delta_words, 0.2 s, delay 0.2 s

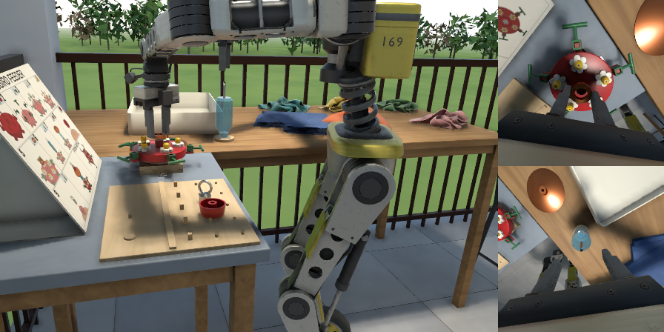R -75 116 1331, 0 100 0, 10 0 99, 76. L -230 265 1031, 0 100 0, 64 0 77, 38. Base. Camera 1163, 1 32 95, 100 -3 0

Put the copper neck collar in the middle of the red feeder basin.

R right 0 tipaway 0 L right 1 down 18 close 38 B500500500
